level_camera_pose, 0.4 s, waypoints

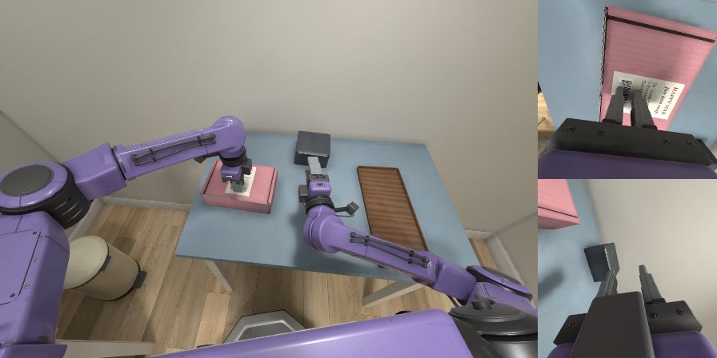R 122 484 406, 0 10 100, 0 -100 10, 41. L -94 559 398, 0 100 1, 17 -1 99, 18. Base. Head -8 53. Camera 634, 0 80 60, 100 0 0
R531621352500510600500400510041 L476640349500600501517499599018 B500500500 E500500

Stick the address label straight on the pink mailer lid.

L476636349500600500517500599017
